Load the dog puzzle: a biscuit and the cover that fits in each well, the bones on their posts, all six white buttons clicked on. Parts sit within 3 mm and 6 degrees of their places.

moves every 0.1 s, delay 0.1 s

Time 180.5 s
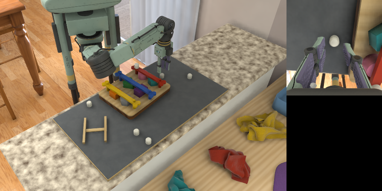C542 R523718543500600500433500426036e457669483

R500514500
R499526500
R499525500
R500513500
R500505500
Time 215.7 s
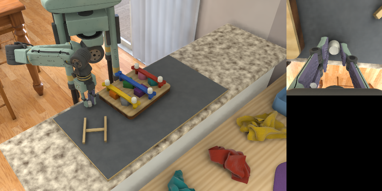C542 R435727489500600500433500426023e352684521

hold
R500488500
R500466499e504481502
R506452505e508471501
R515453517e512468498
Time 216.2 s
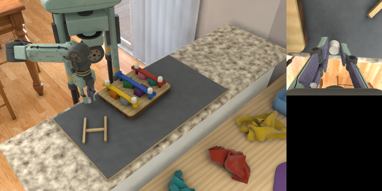C542 R435718489500600500433500426022e353680521

R525461527e516468494
R532470533e519468492
R535477536e521469492
R536482538e524476484
R538485540e530488468
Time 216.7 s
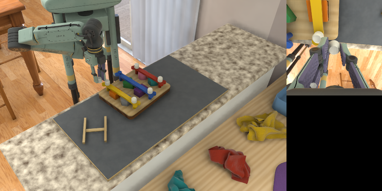C542 R449701504499600499433499426022e362663519

R539489541e538496456
R538497540e544500452
R535508537e548504453
R526515528e540508463
R512517513e519508481
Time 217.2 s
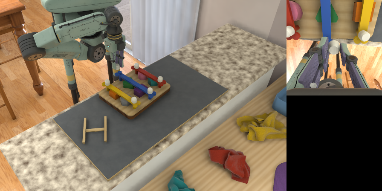C542 R468699525500600499433499425022e383659499

R503512504
R500506501
hold
hold
hold
R500504500
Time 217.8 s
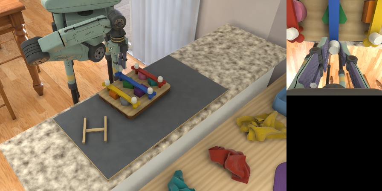C542 R470703527500600500433500426022e388662494

R500509500
R500509500
R500507500
R500506500
R500506500
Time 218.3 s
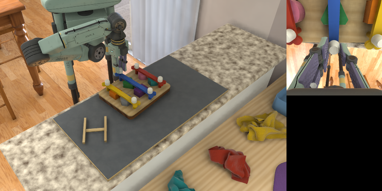C542 R470707527500600500433500426022e387663493

hold
hold
hold
R500505500
R500511500
R500513500
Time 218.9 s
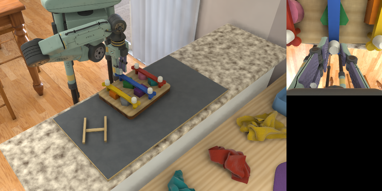C542 R470710527500600500433500426022e387664493

R500513500
hold
R500513500
hold
R500511500
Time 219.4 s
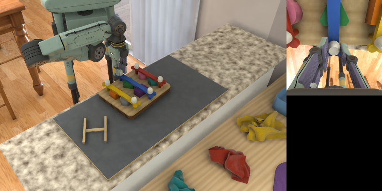C542 R470711527500600499433500426022e387664493

R500510500
R500506500
R500502500
R500500500
R500498500
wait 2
R500498500500500500522
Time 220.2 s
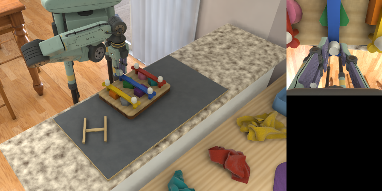C542 R470711527500600500433500426022e387664493

hold
R500498500
hold
hold
hold
